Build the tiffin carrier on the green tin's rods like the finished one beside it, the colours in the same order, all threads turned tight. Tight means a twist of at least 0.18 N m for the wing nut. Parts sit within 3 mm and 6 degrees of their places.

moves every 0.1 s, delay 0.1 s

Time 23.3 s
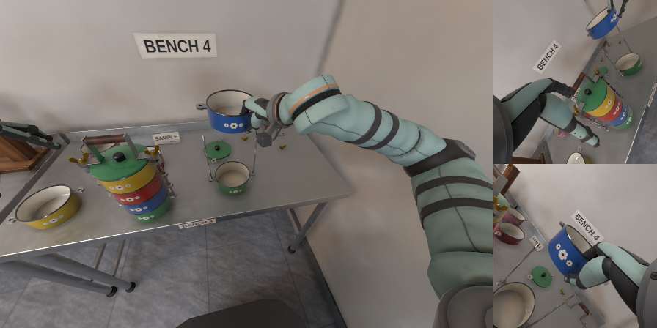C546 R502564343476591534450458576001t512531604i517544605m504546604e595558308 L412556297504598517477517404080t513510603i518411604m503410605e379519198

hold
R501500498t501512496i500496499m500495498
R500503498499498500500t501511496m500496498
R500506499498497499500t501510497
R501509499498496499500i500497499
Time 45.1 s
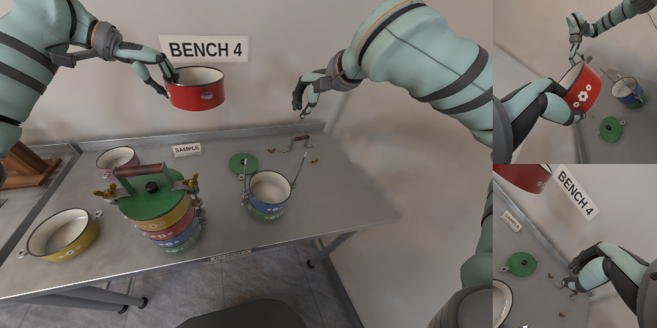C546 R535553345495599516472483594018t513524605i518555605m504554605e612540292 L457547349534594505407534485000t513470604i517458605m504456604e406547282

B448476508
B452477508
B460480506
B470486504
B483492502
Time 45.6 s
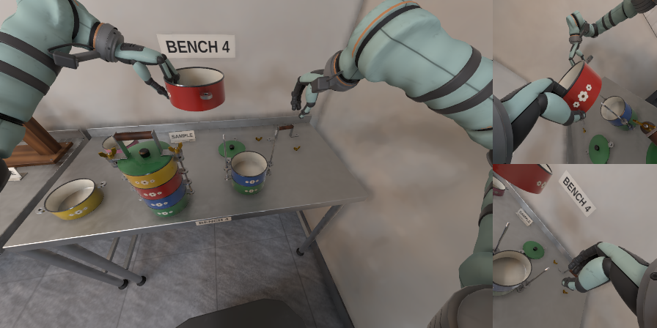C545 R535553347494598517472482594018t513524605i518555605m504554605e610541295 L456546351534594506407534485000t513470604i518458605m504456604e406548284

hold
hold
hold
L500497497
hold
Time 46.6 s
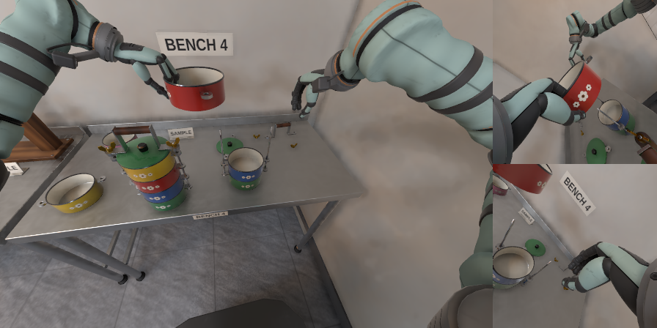C546 R535553347495598517472482594018t513524605i518555605m504554605e610541295 L456547350534594506407534485000t513470604i518458605m504456604e405547285

L502498497500498499500
L505499496500495499500
L509501495501492499500
L512503496501489499500
L515505496500486499500m499503498
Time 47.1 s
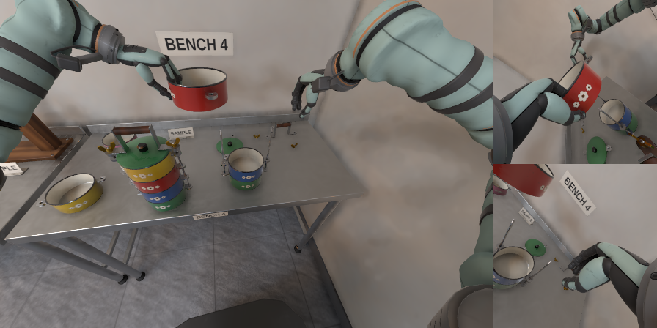C546 R535553347495598517472482594018t513524605i518555605m504554605e610541295 L459548350533594508409534479000t513470604i518458605m504456604e403550283

L518506496500483498500
L519505495500482498500
L519505494501482498500
L519506494501482498500
L520506495501483498500
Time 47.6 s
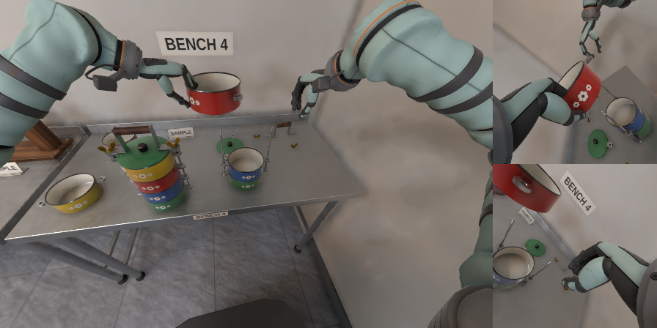C546 R535553347495598517472483594018t513524605i518555605m504554605e610541295 L468552349530593519420536451000t512470604i518458605m503456604e397553279

L520506495501483498500
L520506495501483498500
L520505495501482499500
L520505495501482499500
L520505495501482498500
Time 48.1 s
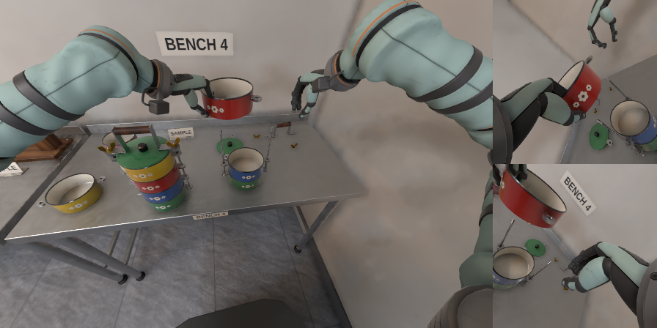C546 R535553347495598517472483594018t513524605i518555605m504554605e610541295 L479556347524593529441538428000t512470604i518458605m503456604e397550279

L520506495501482498500
L520506495501482499500
L520505495501482499500
L520505495501482499500
L519505495502483499500
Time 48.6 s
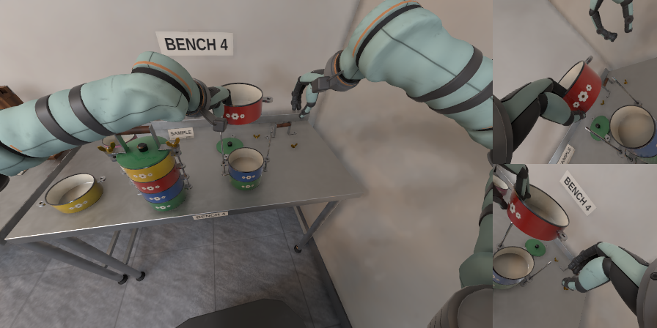C546 R535553347495598517472483594018t513524605i518555605m504554605e610541295 L490560346514592537469540413000t512469604i518458605m503456604e408546286

L517504496502485499500
L514503497502487499500
L510502497501490499500
L506500497501494500500t502489496m501503499
L502499497
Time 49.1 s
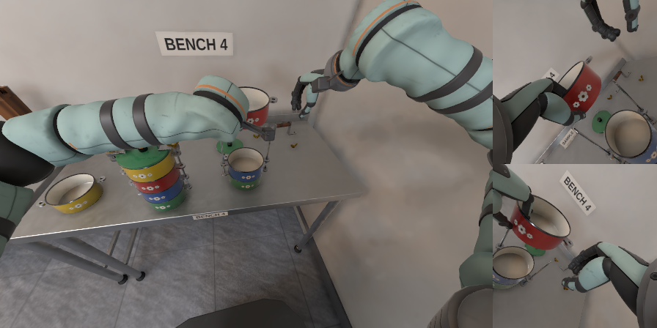C546 R535553347495598517472483594018t513524605i518555605m504554605e609541295 L498564345505591542494542409000t512469604i518458605m503456604e421544291

hold
hold
hold
L499501499499500500500
L499504499498500501500t501491497i500504499
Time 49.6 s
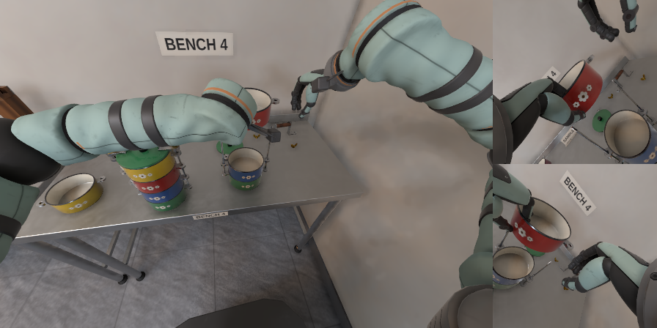C546 R535553347495598517472482594018t513524605i518555605m504554605e610541295 L499564345504591542495542409000t512469604i518458605m504455604e423544291

L499509498498501501500
L499514498497502501500t501492498i500503499
L498519499497502502500m500503499
L498521499497502501500m500502499
L499519498i499502499
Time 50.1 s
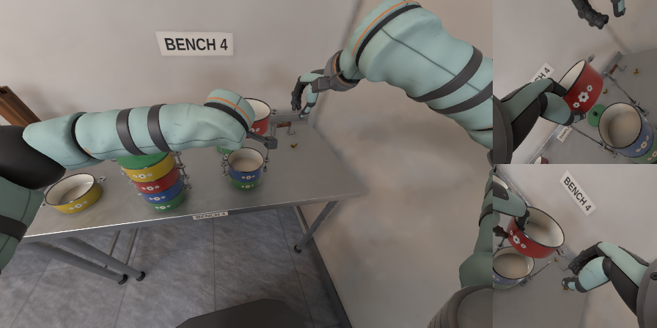C546 R535553347495598517472482594018t513524605i518555605m504554605e610541295 L499570345502593537493537407001t512470604i518458605m504455604e423547292

L500516498500500500500t502492497e499508500
L500511498
L499506498
L499502498
hold
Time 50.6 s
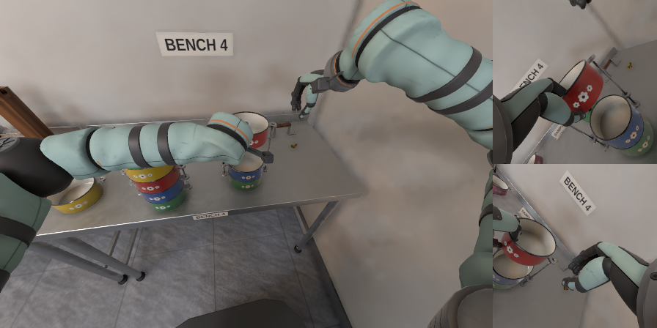C546 R535554347495598517472482594018t513524605i518555605m504554605e610541295 L499580345502594535492535407001t512470604i517457605m504455605e422552292

hold
hold
hold
L499497498
hold
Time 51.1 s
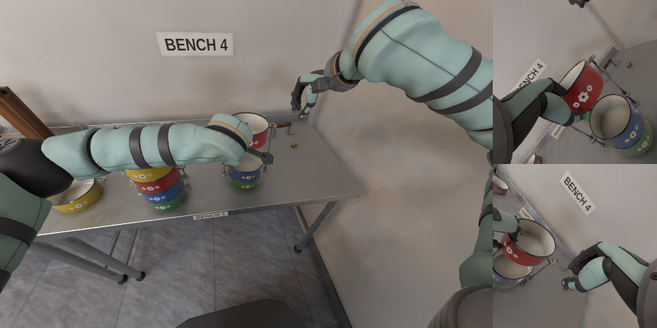C546 R535554347495598517472483594018t513524605i518555605m504554605e610541295 L499581345502594535492535407001t512470604i517457605m504455605e422552292

L499497499
hold
hold
L499497498501500500500
L499498498
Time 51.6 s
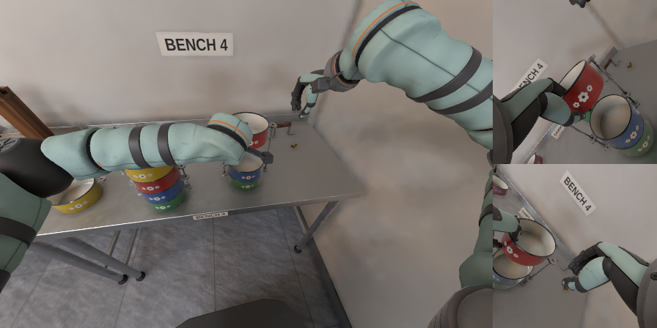C546 R535554347495598517472483594018t513524605i518555605m504554605e610541295 L499581345502594535492535407001t512470604i517457605m504455605e422552292

L500500498502499500500
L500501498
L500502498
L499504498
L499503498
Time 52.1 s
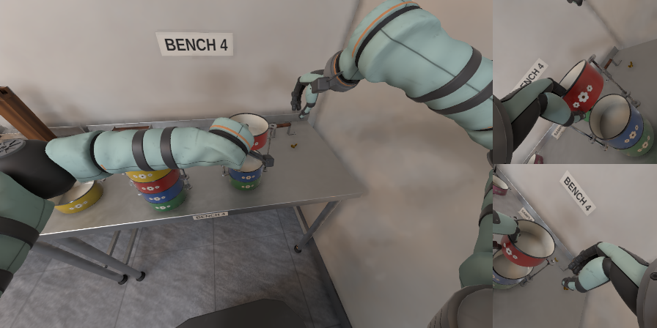C546 R535554347495598517472482594018t513524605i518555605m504554605e610541295 L499582345501593536492536407001t512470604i517457605m504455605e423552292

L499501498
hold
hold
hold
L499501499
L499506499
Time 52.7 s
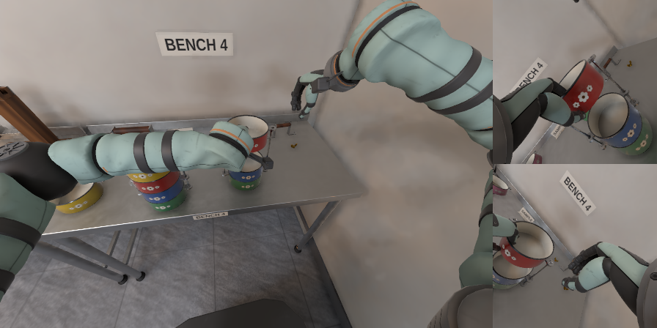C546 R535554347495598517472482594018t513524605i518555605m504554605e610541295 L499583345501593536492536407001t512470604i517457605m504455605e423554292

L499512498501499499500
L499517498
L500522498
L500524498
L499523499
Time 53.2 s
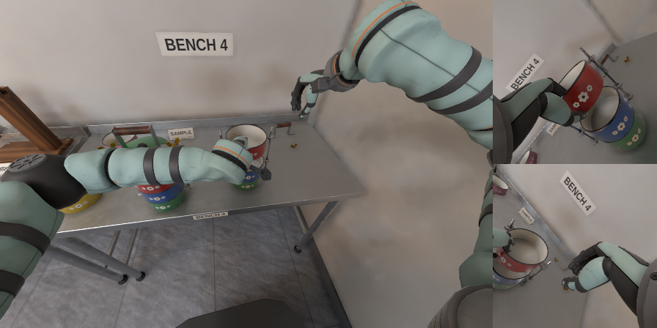C546 R535554347495598517472483594018t513524605i518555605m504554605e610541295 L499594345502593537493537407001t512470604i517457605m504455605e423559292

L499519499e501510499
L499514498
L499508498
hold
hold
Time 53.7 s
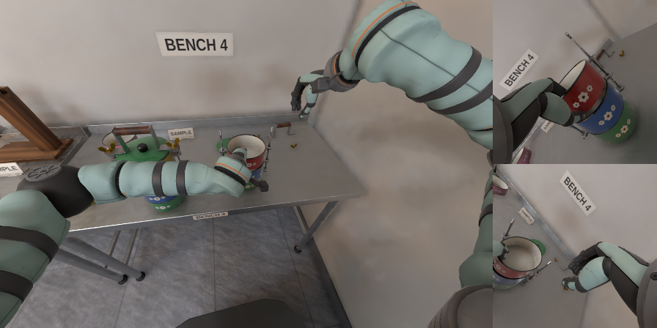C546 R535554347495598517472482594018t513524605i518555605m504554605e610541295 L499603345502593537493537407001t512470604i517457605m504455605e423565291

hold
L499499499501499500500
L499500499
L500502499
L500503499
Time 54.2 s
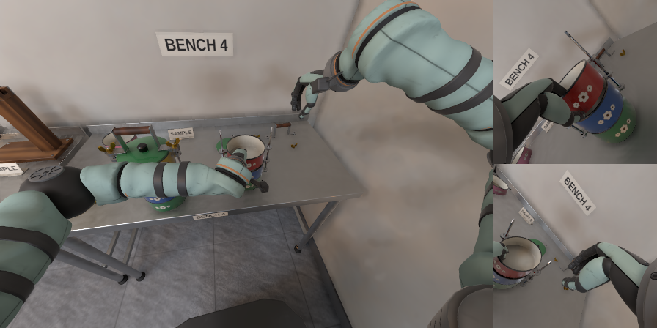C546 R535554347495598517472483594018t513524605i518555605m504554605e610541295 L499604345501593537494537407001t512470604i517457605m504455605e423566291

L499502498
L499501498
L499499499501499500500
hold
L499498498
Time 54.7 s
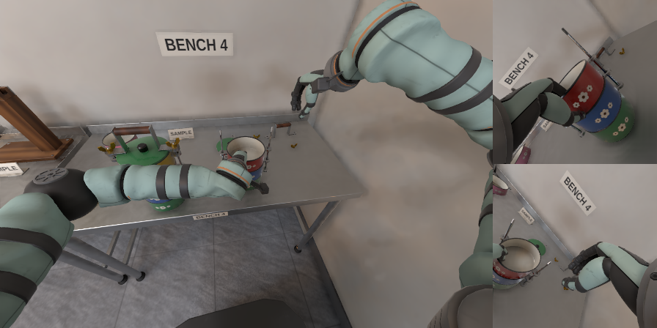C546 R535554347495598517472482594018t513524605i518555605m504554605e610541295 L499605345501593537495537407001t512470604i517457605m504455605e424567291

hold
L499499499500500500500t501495499i500502499
Lt500498500i500501500m500501500
Lt500501500i500499500m500499500
Lt500501500i500498500m500498500
Lt500502500i500498500m500498500
Lt500502500i500497500m500497500
